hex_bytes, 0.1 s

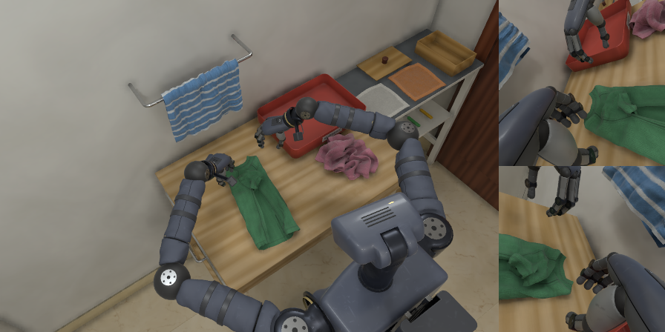R -17 1151 912, -10 99 1, -99 -10 13, 43, tips 15 18 125, 21 76 125, 4 76 126, -13 76 122, -28 78 109. L -171 1143 779, 4 99 10, -37 10 -92, 43, tips 15 -18 124, 21 -76 125, 4 -76 125, -12 -76 122, -27 -78 109. Base. Camera 2099, -7 81 58, 100 8 0

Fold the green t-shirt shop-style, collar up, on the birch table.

7E087886881280A7DB8C38008008008008008008008008008008008008008008007BA75B8697F78038268D1800800800800800800800800800800800800800800800800800800
